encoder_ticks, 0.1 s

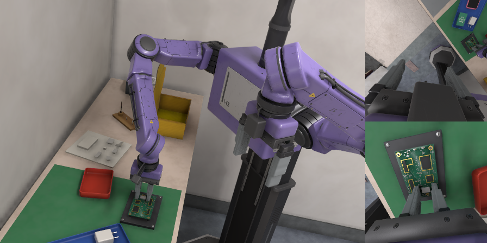R joints 100 11 54 96 80 65 9, 436 -10 36, 0 0 -100, 80 -60 0, 27. L joints 155 65 56 91 49 156 137, 427 403 475, 0 0 -100, 0 -100 0, 94. Torso joints 804. Base. Camera 922 831 918, -49 -70 -51, -86 49 15
3182,2174,2664,3141,2953,2791,2152,27,3814,2784,2681,3079,2601,3827,3601,94,804,0,0,2048

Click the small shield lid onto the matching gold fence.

3181,2173,2664,3141,2953,2791,2151,32,3814,2784,2681,3079,2602,3827,3602,94,804,0,0,2048
